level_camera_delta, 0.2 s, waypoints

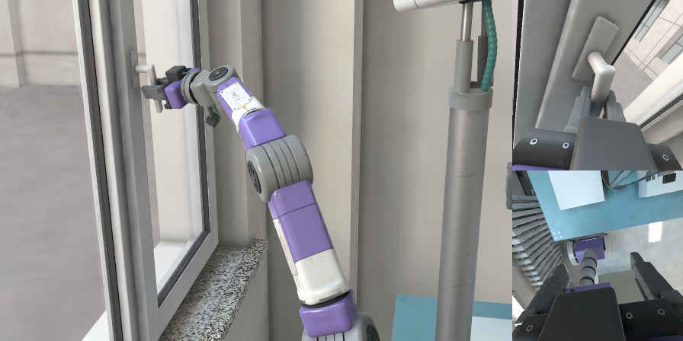R 566 627 1455, 0 100 0, 97 0 -22, 94. L -236 401 1618, -75 15 65, 59 -29 75, 23. Camera 1153, -1 35 94, 100 3 0

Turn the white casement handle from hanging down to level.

R500500500 L502496508519500494477
